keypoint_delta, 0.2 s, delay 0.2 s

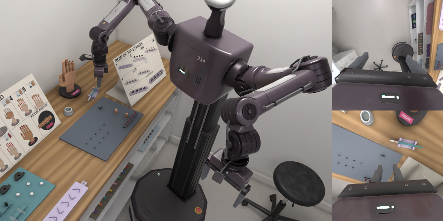R -202 1050 1337, 0 100 0, -7 0 100, 30. L 276 739 512, 0 100 0, -72 0 70, 110. Base. Camera 2064, 10 66 74, 99 -15 0

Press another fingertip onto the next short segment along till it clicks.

R578563464477501504522501496 L501500500499500500499500500
